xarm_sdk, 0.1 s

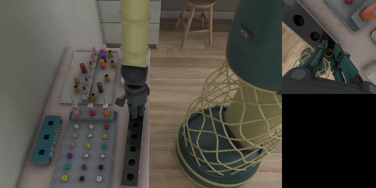R 571 -19 56, -1 0 -100, 10 -100 0, 19. Camera 716 446 796, -20 -57 -79, -94 34 0
arm.set_servo_cartesian([571.0, -19.0, 56.1, 179.9, 0.3, 5.6])
arm.set_gripper_position(143)

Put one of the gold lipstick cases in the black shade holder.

arm.set_servo_cartesian([571.5, -18.1, 54.1, 179.9, 0.2, 5.6])
arm.set_gripper_position(3)
